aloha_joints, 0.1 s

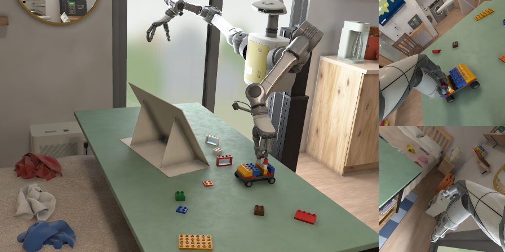R joints 65 105 -47 102 -82 69 -160, 510 -447 333, 0 0 -100, 100 0 0, 104, tips 9 -10 133, 25 112 135, 6 113 135, -11 113 131. L joints -59 134 13 95 79 -50 124, 479 733 98, 1 0 -100, 0 -100 0, 6, tips 16 -36 134, 25 -59 135, 7 -59 135, -11 -47 60. Torso joints 639. Base. Camera 1310 2029 749, -36 -87 -34, -93 36 6
[-1.031, 2.337, 0.221, 1.664, 1.379, -0.867, 2.160, 0.06, 0.016, -0.036, 0.134, 0.025, -0.059, 0.135, 0.007, -0.059, 0.135, -0.011, -0.047, 0.060, 1.128, 1.837, -0.813, 1.785, -1.425, 1.203, -2.795, 1.00, 0.009, -0.010, 0.133, 0.025, 0.112, 0.135, 0.006, 0.113, 0.135, -0.011, 0.113, 0.131, 0.639, 0.000, 0.000, 0.000]

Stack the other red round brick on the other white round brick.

[-1.041, 2.340, 0.223, 1.662, 1.378, -0.862, 2.165, 0.00, 0.014, -0.065, 0.123, 0.023, -0.047, 0.130, 0.006, -0.045, 0.127, -0.011, -0.046, 0.060, 1.129, 1.835, -0.813, 1.785, -1.426, 1.205, -2.794, 1.00, 0.009, -0.010, 0.133, 0.025, 0.112, 0.135, 0.007, 0.113, 0.135, -0.011, 0.113, 0.131, 0.639, 0.000, 0.000, 0.000]
